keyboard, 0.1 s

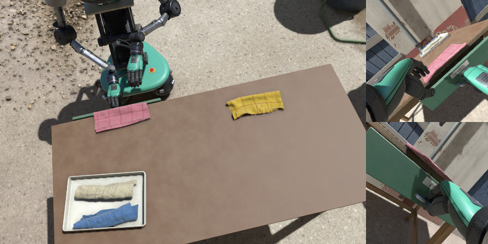R -448 1453 769, 12 74 -66, 16 -67 -72, 0, tips 15 40 123, 17 51 125, 4 50 125, -13 55 121, -29 53 110. L -344 1285 830, -4 89 -45, 7 45 89, 44, tips 15 -17 125, 21 -76 125, 4 -76 125, -13 -77 121, -27 -78 109. Base. Camera 2154, -6 91 42, 100 7 0

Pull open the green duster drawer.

R> a2 w7 L> x1
